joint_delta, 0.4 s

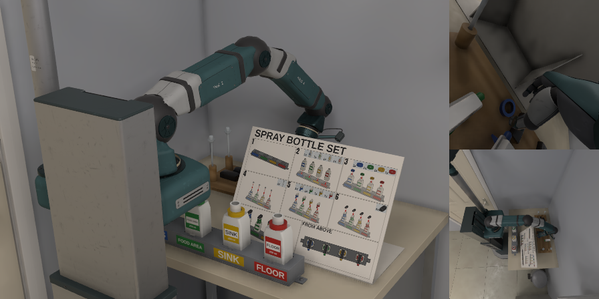R joints 6 72 60 87 160, 563 -56 63, -4 21 -98, -99 -17 0, 35, tips 15 13 124, 15 81 125, 7 43 74. Torso joints 743. Base. Camera -944 -948 889, 74 56 -38, 59 -81 -4

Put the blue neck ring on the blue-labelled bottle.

R500532478489500499t500501501i500500500m500500500 B500500500
